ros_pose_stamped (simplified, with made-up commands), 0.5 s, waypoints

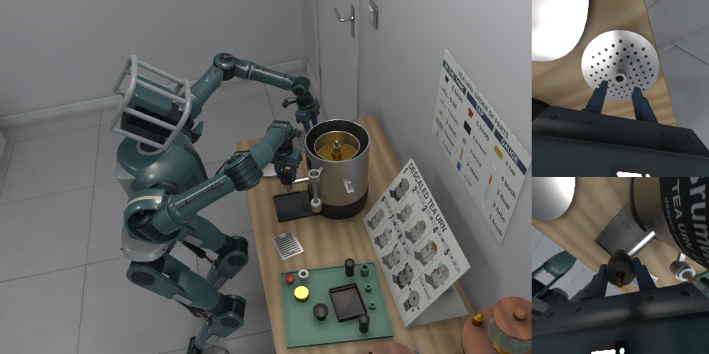R 414 81 162, 0 0 -100, 94 -35 0, 43. L 511 436 55, 15 -8 -98, 50 87 1, 44. Base. Camera 518 -1146 1432, -10 69 -71, 99 2 -11
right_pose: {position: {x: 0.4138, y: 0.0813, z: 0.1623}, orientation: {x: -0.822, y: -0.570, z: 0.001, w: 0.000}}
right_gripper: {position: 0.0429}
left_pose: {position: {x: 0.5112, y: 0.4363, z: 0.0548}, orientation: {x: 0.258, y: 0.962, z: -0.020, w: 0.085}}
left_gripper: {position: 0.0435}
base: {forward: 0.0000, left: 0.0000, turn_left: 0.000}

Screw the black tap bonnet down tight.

right_pose: {position: {x: 0.4134, y: 0.0806, z: 0.1623}, orientation: {x: -0.778, y: -0.628, z: -0.001, w: -0.004}}
right_gripper: {position: 0.0539}
left_pose: {position: {x: 0.5110, y: 0.4361, z: 0.0552}, orientation: {x: 0.258, y: 0.962, z: -0.019, w: 0.085}}
base: {forward: -0.0002, left: 0.0001, turn_left: 0.000}
